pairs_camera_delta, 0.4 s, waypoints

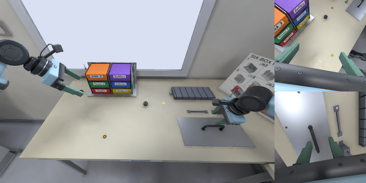R 406 135 560, -3 53 85, 4 -85 53, 45. L -255 -30 476, 54 41 74, 42 63 -65, 110. Base. Head 0 44. Camera 593, 0 -72 -69

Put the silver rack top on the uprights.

R: position x=+14 y=+4 z=-3 rotation rx=+0.0 ry=+0.3 rz=-2.5 | L: position x=-3 y=+0 z=-4 rotation rx=-0.2 ry=+0.2 rz=+1.1 | base forward=+0 left=+0 turn_left=+0.0 | head pan=-0.1 tilt=+0.0
